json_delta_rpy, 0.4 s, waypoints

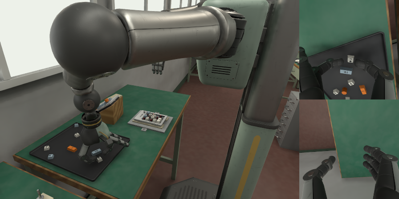R 414 -333 172, -1 0 -100, 1 100 0, 72, tips 0 -45 145, 23 44 147, 0 44 147, -23 44 147. L 394 356 17, -4 -7 -100, 45 89 -8, 23, tips 0 21 129, 23 -103 129, 0 -20 131, -23 -102 129. Base. Camera 51 759 479, 33 -85 -41, -93 -38 3

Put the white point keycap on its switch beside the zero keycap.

{"right": {"position": {"x": -0.1, "y": 0.1, "z": 0.0}, "thumb": {"thumb_x": 0.0, "thumb_y": -0.4, "thumb_z": 0.0}, "index": {"index_x": 0.0, "index_y": -0.1, "index_z": -0.1}, "middle": {"middle_x": 0.0, "middle_y": 0.0, "middle_z": -0.6}, "ring": {"ring_x": 0.0, "ring_y": 0.6, "ring_z": 0.7}}, "left": {"position": {"x": 0.8, "y": 0.1, "z": -5.8}, "rotation": {"roll": 0.0, "pitch": -0.2, "yaw": 0.1}, "grip": 0.07, "thumb": {"thumb_x": 0.0, "thumb_y": -5.6, "thumb_z": 0.0}, "index": {"index_x": 0.0, "index_y": -0.4, "index_z": 0.0}, "middle": {"middle_x": 0.0, "middle_y": 8.3, "middle_z": 0.0}, "ring": {"ring_x": 0.0, "ring_y": -0.3, "ring_z": -0.3}}, "base": {"forward": 0.0, "left": 0.1, "turn_left": 0.0}}
